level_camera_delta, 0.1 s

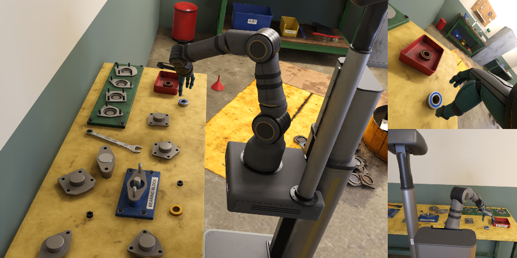R 47 765 1331, 0 100 0, 44 0 90, 60, tips 13 3 105, 20 75 106, 5 75 105. Base. Camera 836, 6 58 81, 99 -11 0

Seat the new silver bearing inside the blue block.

R499527500500492500501t500499500i500500500m500500500 B500500500
